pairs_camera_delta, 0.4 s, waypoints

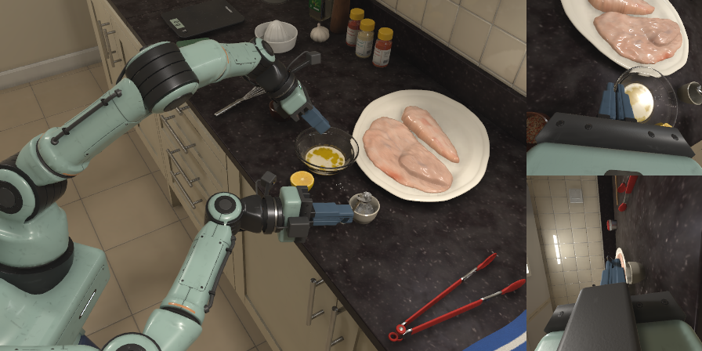R 150 70 965, 98 0 18, -10 82 56, 1. L 131 -113 1181, 66 56 49, 11 58 -81, 6. Camera 1722, 0 -71 -70

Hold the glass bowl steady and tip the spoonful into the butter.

R: position x=-2 y=-1 z=-7 rotation rx=+1.0 ry=+0.6 rz=-0.5 grip=-1 | L: position x=+0 y=+0 z=+0 rotation rx=+0.4 ry=+0.7 rz=+0.2 grip=-6
